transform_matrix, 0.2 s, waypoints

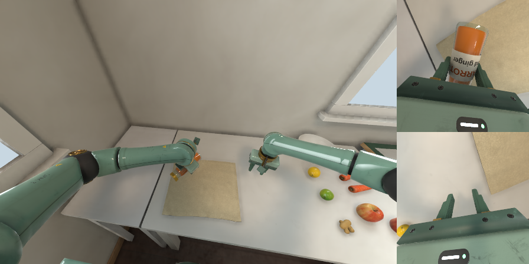R 526 -218 90, 6 4 -100, 23 97 5, 43. L 494 115 114, 37 7 -93, -54 -79 -27, 53. Base. Head 8 42. Camera 138 12 659, 74 10 -67, 14 -99 0
right matrix: -0.972 0.226 0.056 0.526 0.228 0.973 0.035 -0.218 -0.047 0.047 -0.998 0.090; gripper: 0.043
left matrix: 0.756 -0.541 0.369 0.494 -0.603 -0.795 0.069 0.115 0.256 -0.275 -0.927 0.114; gripper: 0.053
base: 0.000 0.000 0.000
head: 0.138 0.733

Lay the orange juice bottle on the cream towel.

right matrix: -0.986 0.158 0.046 0.537 0.159 0.987 0.029 -0.219 -0.041 0.036 -0.999 0.089; gripper: 0.046
left matrix: 0.836 -0.451 0.314 0.489 -0.485 -0.873 0.038 0.085 0.257 -0.184 -0.949 0.108; gripper: 0.043
head: 0.140 0.732
